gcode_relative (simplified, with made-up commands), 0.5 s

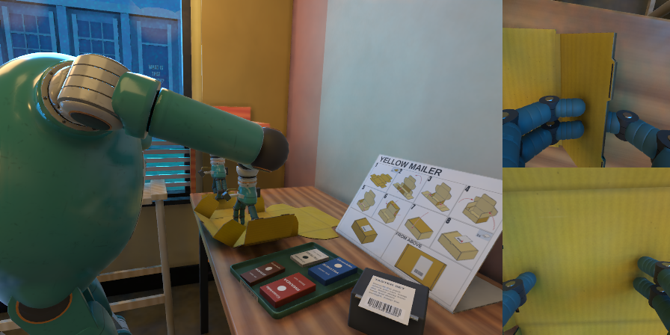R 461 -60 18, 1 1 -100, 15 99 1, 102, tips 0 -61 145, 12 60 146, -12 57 146. L 500 207 33, -2 -12 -99, 18 98 -13, 5, tips 0 13 129, 12 -9 129, -12 -9 129. Base. Camera -39 -792 401, 56 80 -20, 82 -57 3

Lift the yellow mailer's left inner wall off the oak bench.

T1 G91 G1 X0.0 Y0.0 Z0.0 A0.0 B0.0 C0.0 S98.5
T2 G91 G1 X-1.9 Y-12.5 Z16.8 A0.8 B-0.1 C0.0 S0.0
T2 M100 (index) 0.0 2.5 -0.9
